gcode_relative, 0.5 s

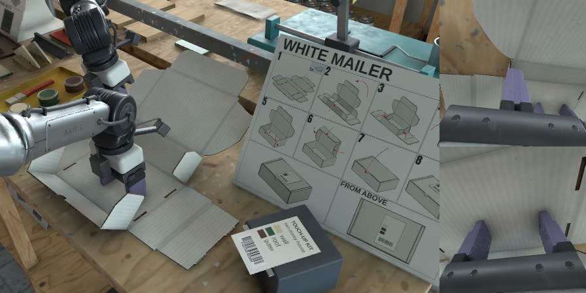R 388 -143 15, 0 0 -100, 84 -55 0, 72. L 335 39 91, 16 15 -98, 83 -55 5, 0. Base. Camera 660 -738 604, -11 78 -62, 99 13 0

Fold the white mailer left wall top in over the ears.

T1 G91 G1 X0.0 Y0.0 Z0.0 A0.0 B0.0 C0.0 S72.5
T2 G91 G1 X-24.7 Y-38.9 Z-5.3 A7.5 B-4.9 C-0.2 S0.3
